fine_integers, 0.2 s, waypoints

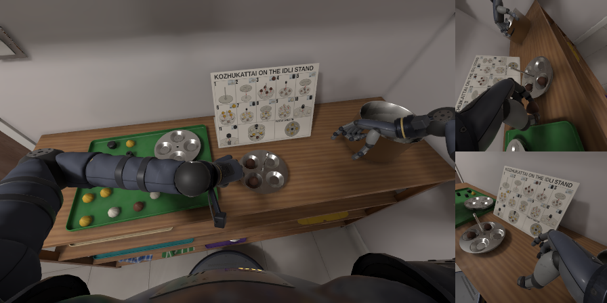R 463 -418 152, -19 46 -87, 92 38 0, 52, tips 15 1 124, 15 92 125, 6 44 74, -10 40 66, -22 39 60. L 380 -19 113, 28 13 -95, -41 91 1, 13, tips 15 -26 124, 15 -66 125, 6 -44 65, -10 -41 58, -22 -41 52. Base. Head -3 55. Camera 122 -4 641, 57 -3 -82, -6 -100 0
46327,-41849,15206,-14910,-22286,-4003,5156,1523,133,12404,1538,9205,12523,614,4373,7396,-971,4027,6581,-2160,3929,5954,37989,-1901,11268,-5874,27722,1006,1340,1522,-2647,12422,1525,-6571,12535,627,-4403,6486,-1037,-4143,5757,-2167,-4122,5215,0,0,0,-602,9600

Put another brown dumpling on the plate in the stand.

46313,-41845,15214,-14905,-22282,-4016,5190,1524,103,12401,1542,9223,12521,615,4374,7407,-1048,4034,6512,-2142,3930,5964,37785,-5822,11153,-5214,26272,1321,31,1592,-3380,12272,1604,-5865,12380,620,-4405,6479,-1056,-4161,5747,-2090,-4036,5263,-1,2,6,-609,9596
